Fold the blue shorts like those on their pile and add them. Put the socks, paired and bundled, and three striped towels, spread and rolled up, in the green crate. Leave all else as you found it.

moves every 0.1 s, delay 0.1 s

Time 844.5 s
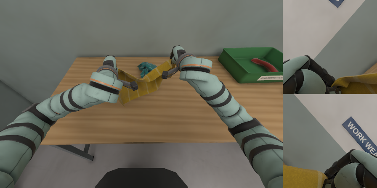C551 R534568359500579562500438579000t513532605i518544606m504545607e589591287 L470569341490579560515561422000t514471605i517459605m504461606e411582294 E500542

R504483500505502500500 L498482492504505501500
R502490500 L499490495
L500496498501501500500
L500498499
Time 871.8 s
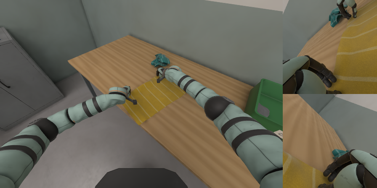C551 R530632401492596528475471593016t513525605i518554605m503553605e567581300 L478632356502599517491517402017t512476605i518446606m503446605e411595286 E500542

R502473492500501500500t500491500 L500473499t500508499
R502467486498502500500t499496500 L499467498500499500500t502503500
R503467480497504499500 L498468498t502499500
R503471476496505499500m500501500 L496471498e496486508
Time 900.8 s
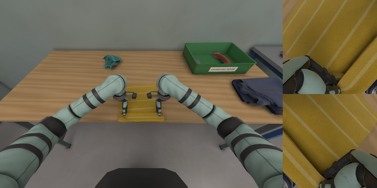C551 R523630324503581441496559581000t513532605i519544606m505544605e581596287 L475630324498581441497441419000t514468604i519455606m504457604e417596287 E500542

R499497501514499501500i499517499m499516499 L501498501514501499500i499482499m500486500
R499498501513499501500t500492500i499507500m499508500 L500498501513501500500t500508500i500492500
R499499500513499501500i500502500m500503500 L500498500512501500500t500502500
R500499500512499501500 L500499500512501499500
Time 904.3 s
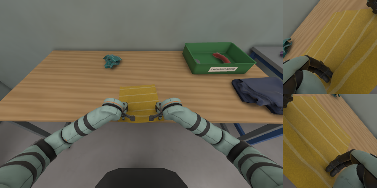C551 R522632323501600491491509599041t513513605i518566606m503566605e588608270 L476632323499600492492492401040t513487604i518434605m504434605e410608272 E500542

Lm500501500
Li500501500
Li500501501
hold
R500499498
R500499497
R500499497 Lm500499500
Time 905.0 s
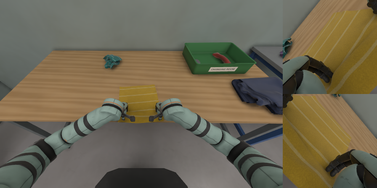C551 R522632323501600491491509599041t513513605i518566606m503566605e588608270 L476632323499600492492492401040t513487604i518435606m504435605e410608272 E500542

R500499497
R500499496i500499500
R500499496m500499500
R500499497
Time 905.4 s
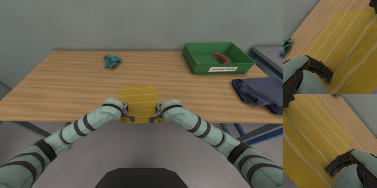C551 R522632322501600491491509599041t513513605i518566606m503566605e588609270 L476632323499600492492492401040t513487604i518435606m504434605e410608272 E500542

hold
Ri500499499
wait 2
Ri500501500
L502498499t500504500i499495499m500496500
L503495500
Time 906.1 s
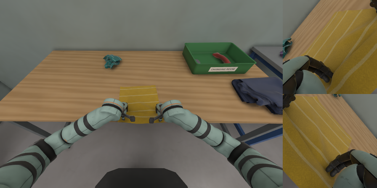C551 R522632321501600491491509599040t513513605i518565605m503565605e588609269 L476632323499600492492492401040t513487604i518435606m504434605e410608272 E500542

L505490501501501499500i500494499
L508486501501502499500i500498500
L508484500501502500500
Rm500501500 L508483500502503500500
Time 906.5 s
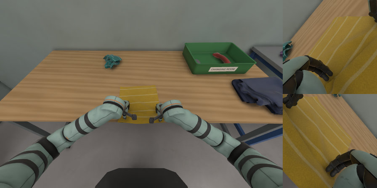C551 R522632321501600491491509599041t513513605i518566605m503565605e588609269 L479628324499600492490492401048t512491604i517429605m504430605e412607274 E500542

L506486498505503499500i501501500
L503491495510501498500
L500495491514500498500
L499496487515500498500
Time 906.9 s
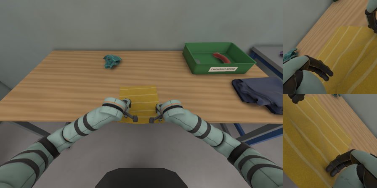C551 R522632321501600491491509599041t513513605i518566605m503565605e588609269 L481623323501600504487504401048t512491604i518430605m504430605e412607274 E500542

L499497485515500498500
L500498484515500498500
L500500486515500498500
L500502488515500498500
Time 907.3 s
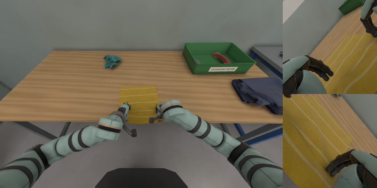C551 R522632321501600491491509599041t513513605i518566605m503566605e588609269 L481622318504596527487527404048t512491604i518430605m504430605e407609267 E500542

L499505490514500498500
L500511492512500498500
L500516494510500499500
L500516495509501499500e492497495
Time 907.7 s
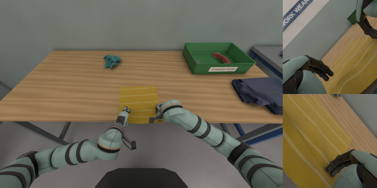C551 R522632321501600491491509599041t513513605i518566605m503566605e588609269 L481626315506589545489546412048t512491604i518430605m504430605e403610261 E500542

Rm500500501 L499514496507501499500e494497498
L499510498505500499500e497499498
L500506499
L500502499501500500500
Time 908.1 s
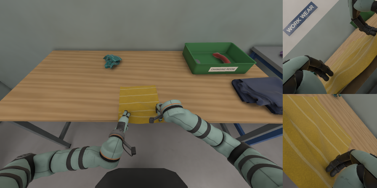C551 R522632321501600491491509599041t513513605i518566605m503565606e588609270 L480632314508584553489554417048t512491604i518430605m504430605e400610259 E500542

Rm500501500
hold
hold
L500498503
L500498506
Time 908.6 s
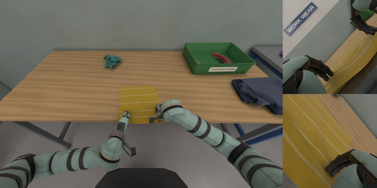C551 R522632321501600491491509599041t513513605i518566605m503566605e588609270 L480632314508584554489554417048t512491604i518430605m504430605e400610259 E500542

L500498506
L500498506
L500498506
L500498506
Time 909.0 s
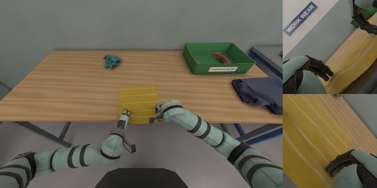C551 R522632321501600491491509599041t513513605i518566605m503566605e588609269 L480632317508584554489554417048t512491604i518430605m504430605e400609261 E500542

Rm500501500 L500496505
L500494503
L500493502
L500493501
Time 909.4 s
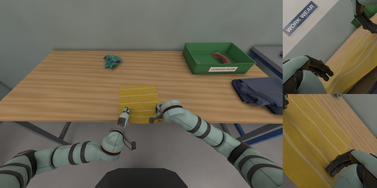C551 R522632321501600491491509599041t513513605i518566605m503566605e588609269 L480631319508584554489554417048t512491604i518430605m504430605e400608262 E500542

L500493501
L500493503
L500494504e501496507
L500495505
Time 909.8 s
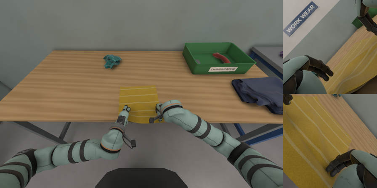C551 R522632321501600491491509599041t513513605i518566605m503566605e588609269 L480628320508584554489554417048t512491604i518430605m504430605e401608263 E500542

hold
hold
hold
L500499498t500495500i500505500m500505500
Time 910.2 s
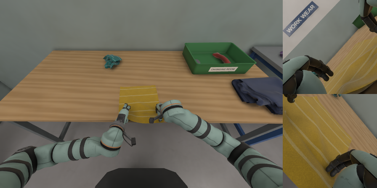C551 R522632321501600491491509599041t513513605i518566605m503566605e588609269 L480627322508584554489554417048t512491604i518430605m504430605e401607264 E500542

L500500497
L500501497t500495500i500505500
L499501497t500496500i500505500m500505500
L499500497t500496500i500505500m500505500
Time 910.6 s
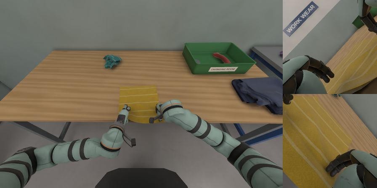C551 R522632321501600491491509599041t513513605i518566605m503566605e588609269 L480628321508584554489554417039t513487604i518435605m504435605e400607264 E500542

L500500497t500496500
L500500497t500496500i500504500m500505500
L500500497t500496500i500504500m500505500
L500500496t500496500
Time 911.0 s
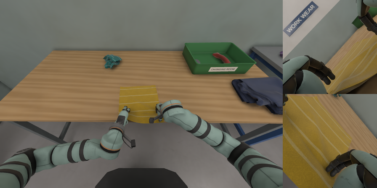C551 R522632321501600491491509599041t513513605i518566605m503566605e588609269 L480629320508584554489554417029t513482604i518441605m504441605e400608263 E500542

L500501496t500496500i500504500m500505500
L499501497t500496500i500504500m500505500
L499500497t500496500
L500500497t500496500i500504500m500505500
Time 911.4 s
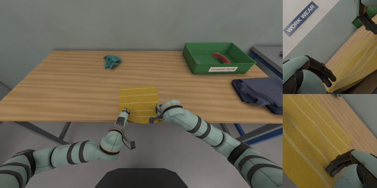C551 R522632321501600491491509599041t513513605i518566605m503566605e588609269 L480630319508584554489554417020t513478604i518445605m504447605e400608262 E500542

L500500497t500496500i500504500m500505500
L500501497500500501500t500496500m500505500
Rm500500501 L500501497t500495500i500504500m500505500
Lt500495500i500504500m500505500
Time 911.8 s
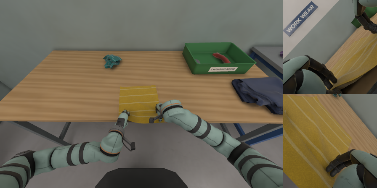C551 R522632321501600491491509599041t513513605i518566605m503566605e588609269 L480630318507584554488554417010t513474605i518449605m504452605e400608261 E500542

Lt500495500i500504500m500505500
L500498499t500495500i500504500m500505500
Lt500495500i500504500m500505500
Rm500501500 Lt500495500i500505500m500505500
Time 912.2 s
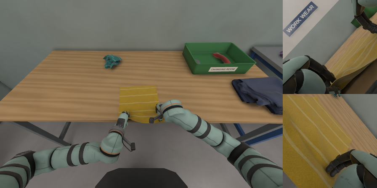C551 R522632321501600491491509599041t513513605i518566605m503565606e588609269 L480631318507584554488554417001t513469605i518453605m504457606e400608261 E500542

Lt500494499i500505499m500505499
Lt500495500i499506499
Rm500501500 Lt500497499i499506498
R499498499t500498500i500503501m500504500 Li499506498m500504498
